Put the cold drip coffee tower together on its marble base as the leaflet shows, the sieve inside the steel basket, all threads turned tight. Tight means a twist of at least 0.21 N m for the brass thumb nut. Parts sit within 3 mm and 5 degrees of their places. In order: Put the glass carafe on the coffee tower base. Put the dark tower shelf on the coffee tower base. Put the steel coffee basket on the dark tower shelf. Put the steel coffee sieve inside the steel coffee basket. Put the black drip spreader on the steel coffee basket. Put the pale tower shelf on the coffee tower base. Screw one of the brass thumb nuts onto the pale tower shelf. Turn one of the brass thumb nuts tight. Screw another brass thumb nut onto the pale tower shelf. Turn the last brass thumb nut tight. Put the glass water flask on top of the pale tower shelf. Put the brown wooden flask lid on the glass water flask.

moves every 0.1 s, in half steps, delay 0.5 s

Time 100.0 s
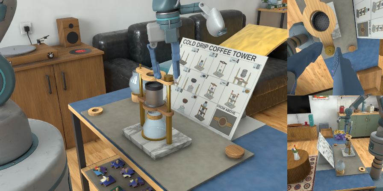C523 R519571455508600500600492505035e451450411

R484520602501394503500
R481530598499394502500
R479538593499394502500
R476546590499394502500
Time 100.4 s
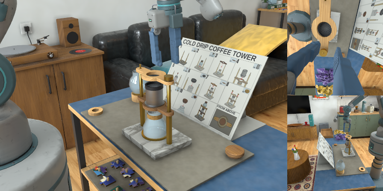C523 R519565470506600503582494557041e453453417

R472552584500394500500
R469558580500394500500
R469562576500394500500
R469568571500396500500
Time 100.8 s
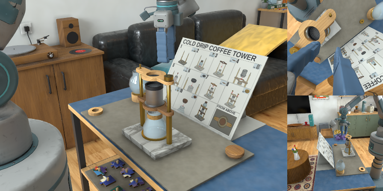C523 R516570491501600504521496598041e458460430

R467572564500396500500
R467574560501394498500
R466578555501394498500
R466580551503394499500
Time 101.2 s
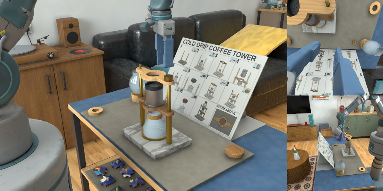C523 R511580506498600503456497590041e461468440

R467584545503396499500
R469584539503398499500
R473578530501408498500
R479568524501420498500
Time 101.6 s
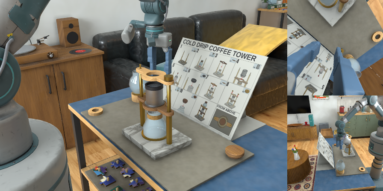C523 R504597522497600500404497527041e462482456

R487554512503438499500
R491540505503454499500
R496520498503476499500
hold
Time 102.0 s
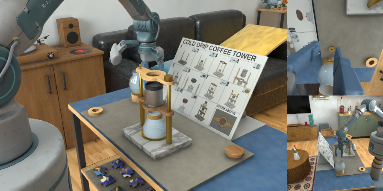C523 R497614531498600499411498455041e461494465

R499498497500500500500
R499496497500500500500
hold
R501498498
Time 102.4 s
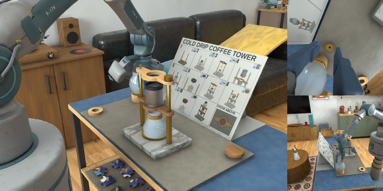C523 R495625534499600499437499423041e461500469

R500514500
R500530500
R500536500
R502530501
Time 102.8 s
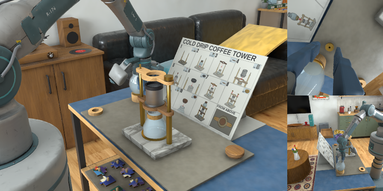C523 R495626534499600499438499422041e461500469

R502516501
R502508501
hold
R501498498
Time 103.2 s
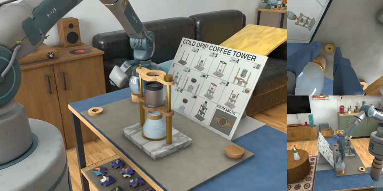C523 R495630534499600499437499422041e462504470

hold
R499498497500500500479
R499498497
hold
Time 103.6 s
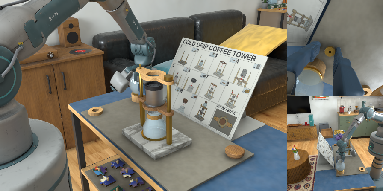C523 R495634535499600499437499422041e462506471

hold
hold
hold
R499498497500500500493
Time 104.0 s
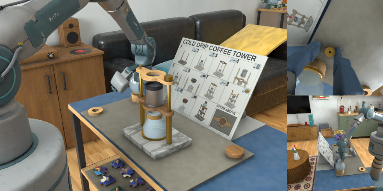C523 R496634535499600499437499422041e463506471

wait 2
R499484497
R502468496
R507444492
R512430486
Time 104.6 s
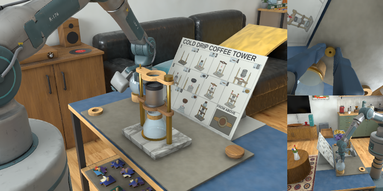C523 R496634535499600499437499422026e463507471

R518412477
R518402466
R520394456
R517392449500498500500
R512394440500486500500
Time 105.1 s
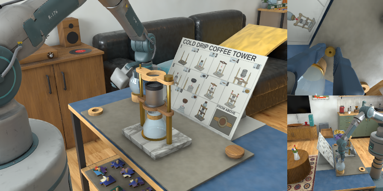C523 R496627534499600499437499422026e462500468

R508398432498470499500
R504402426498438499500
R500406422497410501500
R492412415497396501500
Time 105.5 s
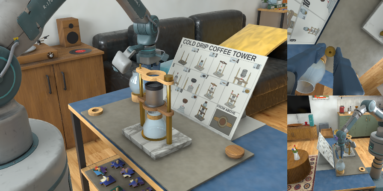C523 R500607527499600500438500422026e461485459

R487420410498394499500
R482432406498396499500
R479442409498404499500
R480458418497430501500
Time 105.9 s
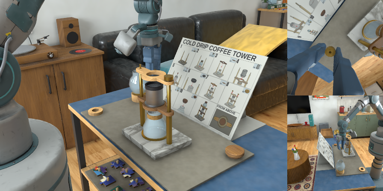C523 R502587514500600501465500406026e457469445

R479474431497458501500
R484494450498480499500
R488504467
R494506482
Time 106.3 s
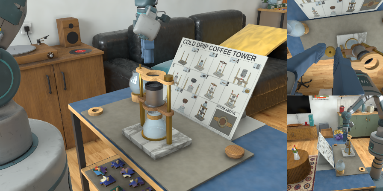C523 R500574499499600501529501404026e452459433

hold
hold
hold
R499502497
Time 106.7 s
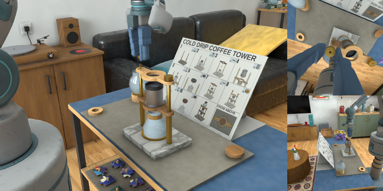C523 R496568484500600500561500420026e446452422

R499506497
R499508497
R499506497
R497504497
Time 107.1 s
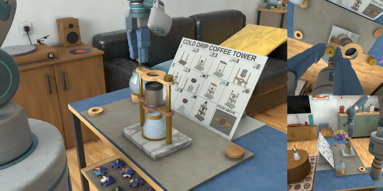C523 R496569483500600500561500420026e446452421

R497504497
R499506497
R499508497
R499508497
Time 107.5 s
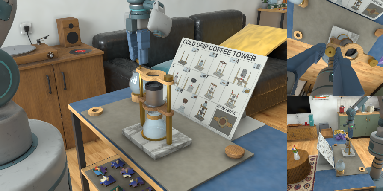C523 R496571483500600500561500420026e446452422

R499508497
R498506499
R498502499500508500500
R495500496502550501500
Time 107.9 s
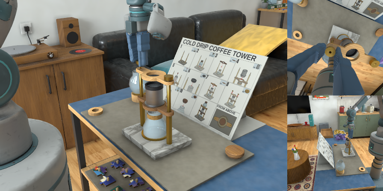C523 R496572483500600500561500420026e447453423

R489500495502596501500
R486500497502620501500
R486500498502624501500
R484500502502626501500
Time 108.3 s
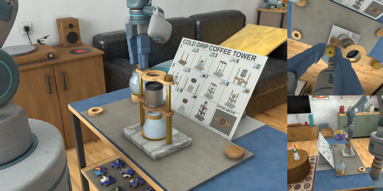C523 R496574482500600500560500420026e447453423

R485500505502626501500
R488500508502626501500
R489500511502626501500
R493500512502626501500
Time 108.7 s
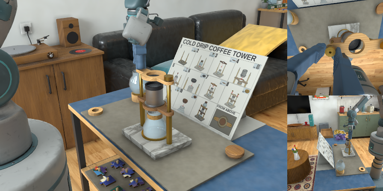C523 R494574482500600500499500400026e446452423

R495500513503626499500
R499500513503626499500
R501500513503626499500
R505500513503626499500
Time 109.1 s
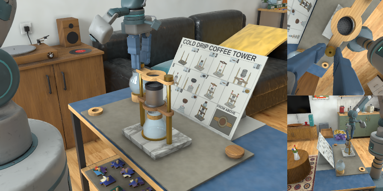C523 R491574483500600499429499429026e445452423

R509500510503626499500
R510500508503626499500
R513500505501626498500
R514500503501626498500
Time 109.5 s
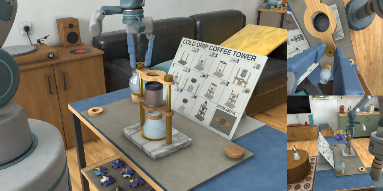C523 R490574486499600499402499522026e446453425

R513500499501626498500
R512500496499626497500
R513500495499626497500
R511498489499626497500
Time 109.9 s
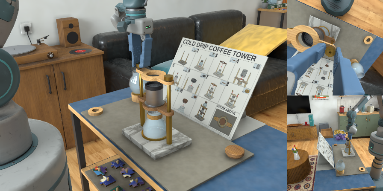C523 R492574488498600499446500584026e447454426

R509498489499626497500
R506500485498626499500
R504500484500626500500
R500498485500626500500
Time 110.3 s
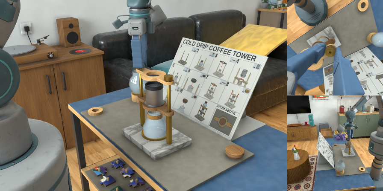C523 R495574488498600500542501591027e449455427

R497500486498618499510
R497500490498576499508
hold
R499498497499504502500
